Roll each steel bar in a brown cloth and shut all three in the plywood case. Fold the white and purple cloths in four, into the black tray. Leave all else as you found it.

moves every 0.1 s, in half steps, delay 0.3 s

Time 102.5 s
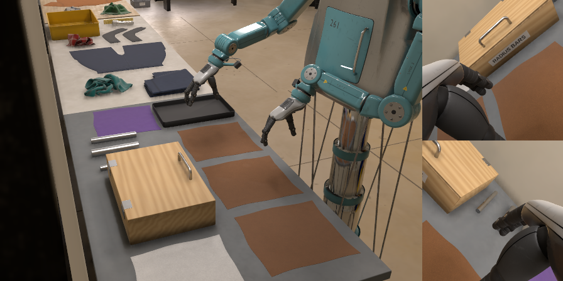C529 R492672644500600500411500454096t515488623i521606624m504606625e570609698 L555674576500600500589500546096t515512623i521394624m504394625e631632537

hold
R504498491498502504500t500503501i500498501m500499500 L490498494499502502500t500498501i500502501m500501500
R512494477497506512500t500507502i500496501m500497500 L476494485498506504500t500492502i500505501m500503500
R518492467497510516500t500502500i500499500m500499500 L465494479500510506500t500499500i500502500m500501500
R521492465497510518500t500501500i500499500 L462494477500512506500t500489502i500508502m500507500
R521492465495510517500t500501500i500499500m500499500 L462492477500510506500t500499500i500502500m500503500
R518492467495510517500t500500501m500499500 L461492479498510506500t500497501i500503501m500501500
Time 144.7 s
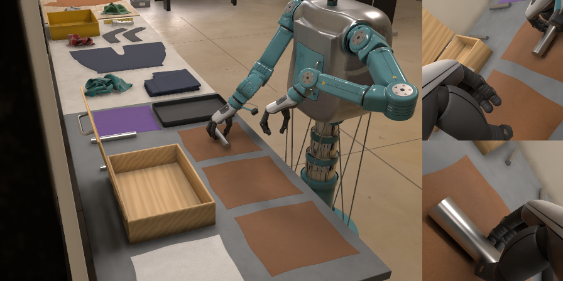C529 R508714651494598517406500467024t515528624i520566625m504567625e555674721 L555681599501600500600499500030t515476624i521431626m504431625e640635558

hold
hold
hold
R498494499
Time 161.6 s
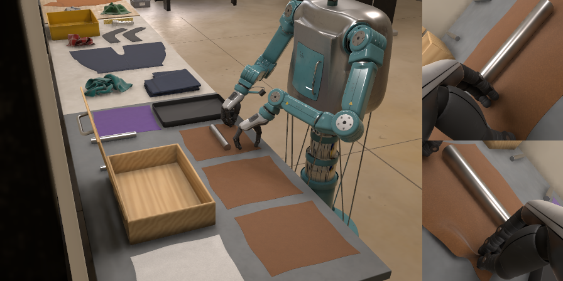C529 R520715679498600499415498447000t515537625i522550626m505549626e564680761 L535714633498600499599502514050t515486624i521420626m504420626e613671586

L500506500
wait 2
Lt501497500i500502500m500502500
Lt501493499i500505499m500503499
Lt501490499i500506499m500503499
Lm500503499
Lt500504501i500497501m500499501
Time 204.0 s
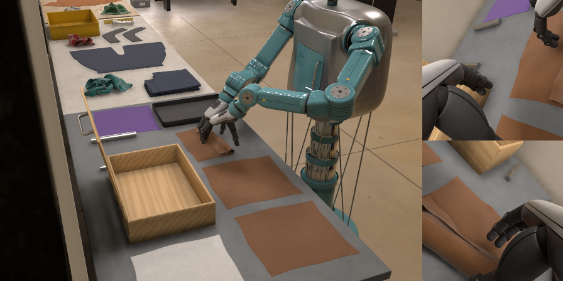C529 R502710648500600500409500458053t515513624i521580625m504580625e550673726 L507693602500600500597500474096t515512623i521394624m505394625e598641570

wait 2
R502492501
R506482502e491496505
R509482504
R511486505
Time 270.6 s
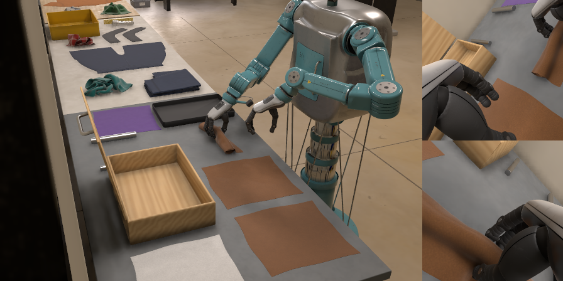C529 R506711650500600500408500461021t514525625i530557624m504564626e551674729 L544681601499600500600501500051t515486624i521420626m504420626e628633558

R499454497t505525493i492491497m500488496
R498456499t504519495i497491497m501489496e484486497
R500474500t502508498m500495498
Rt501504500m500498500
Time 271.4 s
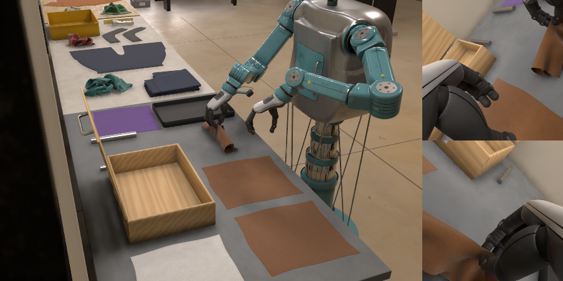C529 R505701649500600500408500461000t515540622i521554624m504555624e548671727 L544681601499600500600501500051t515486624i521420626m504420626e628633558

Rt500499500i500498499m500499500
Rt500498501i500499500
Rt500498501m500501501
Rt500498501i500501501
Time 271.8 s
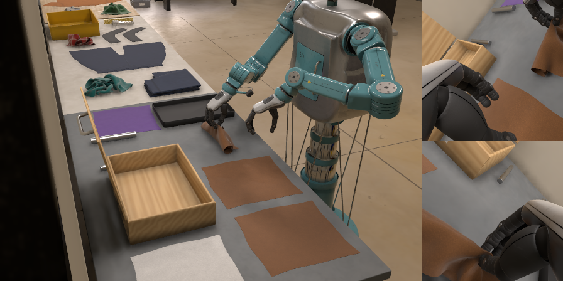C529 R505701649500600500408500461000t515539622i521554625m504553624e548672727 L544681601500600500600500500051t515486624i521420626m504420626e628633558

R499506502t500497501i500506501m500506501
hold
hold
hold
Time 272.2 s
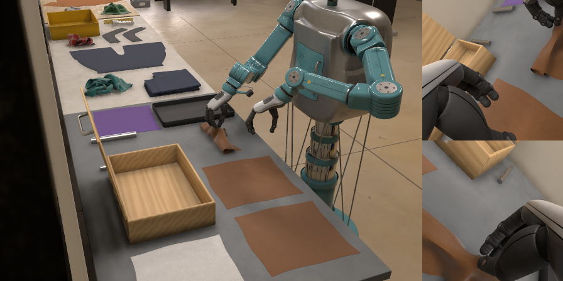C529 R505701649500600500408500461004t515536624i521555625m504555625e548672728 L544681601499600500600501500051t515486624i521420626m504420626e628633558

hold
R500498500t500497501i500503500m500503500 L497500503t500501500i500499500
R500496500t500497500 L493502506m500499500
R499494502t500495500i500505500m500505500 L490504509
R498494504t500498500i500502500m500501500 L488506512t500502500i500499500m500498500
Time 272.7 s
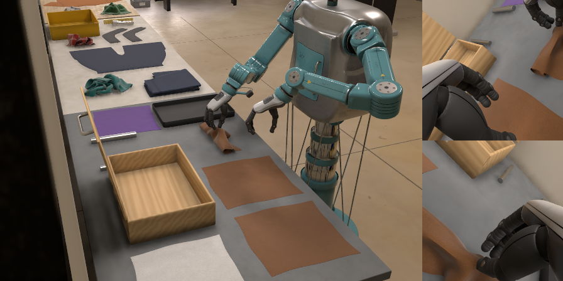C529 R505702650500600500408500461011t515534624i521560626m504560625e548672728 L544681601499600500600501500051t515486624i521420626m504420626e628634558

R498496506t500494500i500505500m500505500 L485508515e479506504
R498496506t500498500i500502500m500502500 L482510516t500502500i500498500
R497498507496498498500t500494500i500506500m500506500 L479510519504496502500
R495500511494496498500t500498500i500502500m500502500 L475512524506490500500t500502500i500497500m500498500
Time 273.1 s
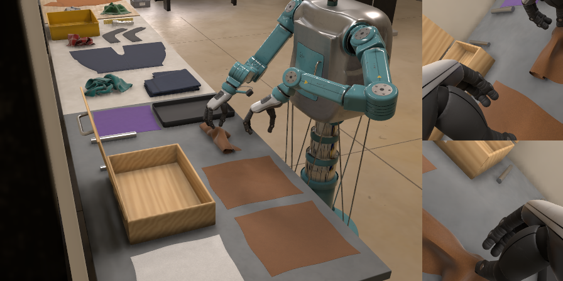C529 R505701650500600500408500461018t515530624i521563626m504563625e548672728 L542682603500600500600500500054t515488624i521419626m504418626e625635558

R493502517493496497500t500493500i500507500m500507500 L469516533508488501500i500498500
R491502520493498497500t500498500i500501500m500502500 L461520540508490501500t500502500i500498500m500498500
R491502522493498497500t500493500i500506500m500506500 L457522545507490503500t500502500
R490502524493496497500t500498500i500501500m500501500 L454524548507488503500t500502500i500498500m500498500
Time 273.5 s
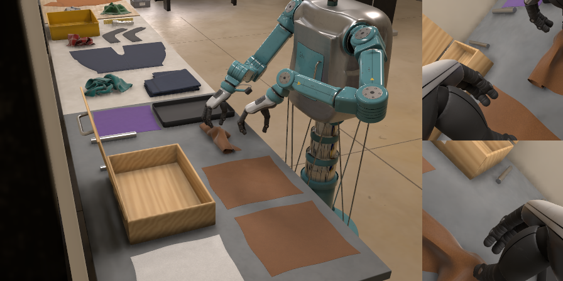C529 R504700653502600496409500459029t515525624i521569626m504569625e548672732 L536685609499600504600501506058t515490624i521416626m504417626e617640561

R491502527492496499500t500493500i500507500m500506500 L452526552507488503500t500502500
R490502528492496499500t500498500i500502500m500501500 L452528553507490503500t500502500i500498500m500497500
R489502526493496497500t500494500i500506500m500506500 L453530550507490503500
R488502523493496497500t500499500i500501500m500502500 L455530546507488503500t500502500i500498500m500498500e459526541
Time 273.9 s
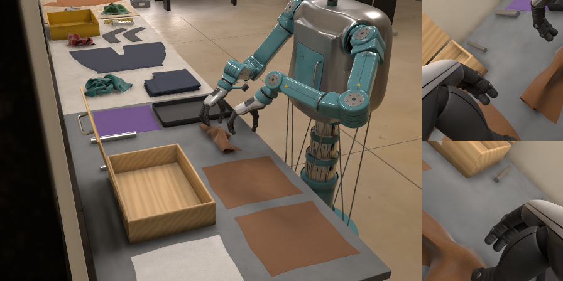C529 R502701657503600492410500457038t515520624i521573626m504573625e548673736 L527689618497600509599502513062t515491624i521415626m504415626e609646567

R491504520493496497500t501493500i500506500m500507500 L461530542507488503500
R492504518493496497500t501498500i500501500m500501500 L466528535507490503500t500503500i500497500m500498500
R495504513493498497500t500493500i500506500m500506500 L476528527507490503500i500498500
R496504509493498497500t500493500i500507500m500507500 L483526519507490503500
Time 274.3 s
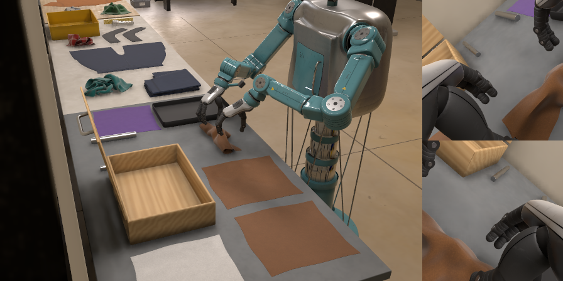C529 R500701662506599486411499454047t515516624i521578626m504578626e548674743 L517696628495599514598502521066t515493624i521413626m504413626e599653576

L492516510506492502500
R499502502 L497506503
hold
hold
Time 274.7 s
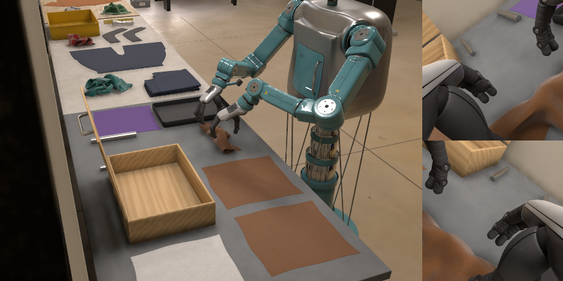C529 R499702664508598481412498453064t515508624i521586626m504586626e549674748 L512701634492598519596502529070t515496624i521411626m504411626e595658583

hold
R499508497t500498500i500502500m500502500 L499510502
R499516497 L497520503
R499520497t500498500 L496526505
R499520497 L496526505
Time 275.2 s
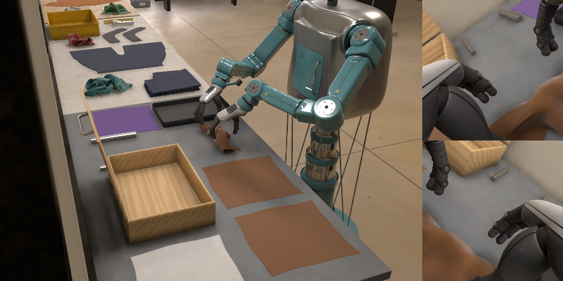C529 R499702664508598481412498453066t515507624i521587626m504587625e549674748 L512701634492598519596503529070t515496624i521411626m504411626e595658583

R501522498 L496526505
R501524498 L497526503
R501526498 L499524502
R501526498 L499524502
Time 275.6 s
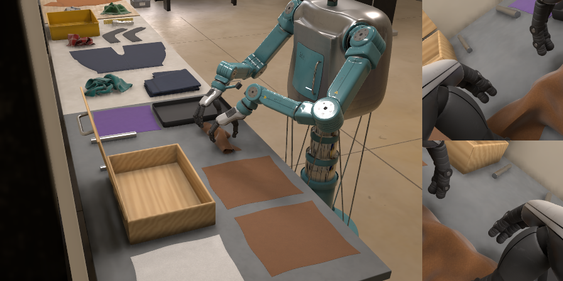C529 R499706664508598481412498453069t515505624i521589626m504589625e550675748 L511706635492598519596503529070t515496624i521411626m504411626e595660585

R500528500 L499526502
R498528499 L499526502
R500518500 L500516500
hold
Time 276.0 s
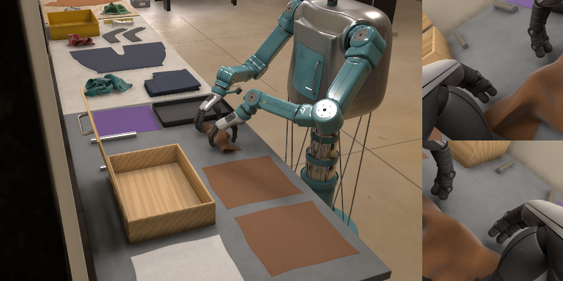C529 R499711663508598481412498453070t515504624i521589626m504589625e552676747 L511712635492598519596503529070t515496624i521411626m504411626e596662587

hold
hold
Rt500505500i500497500m500495500 Lt500495500i500504500m500505500
hold
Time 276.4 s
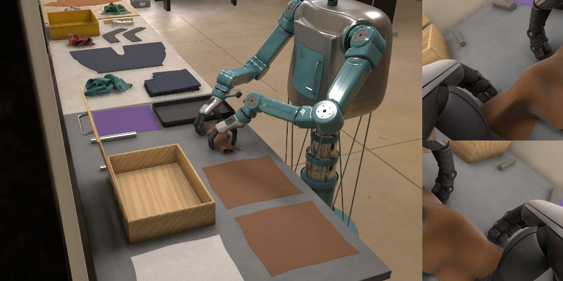C529 R499715663508598481412498453070t515504624i521589626m504589625e553677747 L511714636491598519596503529070t515496624i521411626m504411625e596663588

Rt500505500i500497500 Li500504500
Rt500504500i500496500m500495500 Lt500496500i500504500m500505500
Rt500504500m500495500 Lt500496500i500504500m500505500
Rt500504500i500496500m500495500 Lt500496500i500504500m500505500
Rt500504500i500496500m500495500 Lt500496500i500505500m500505500
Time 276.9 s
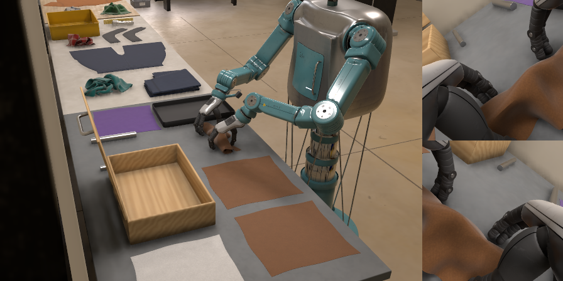C529 R499715663507598481412497453062t515509624i521586626m504586625e553677747 L510714636491598519596503529063t515492624i521415626m504414625e596663588

Rt500504500i500496500m500495501 Lt500496500i500505500m500505500
Rt500504500i500495500 Lt500496500i500505500m500505500
Rt500504500i500495500m500495500 Lt500496500i500506500
Rt500504500i500494500m500495500 Lt500496500i500506500m500505501
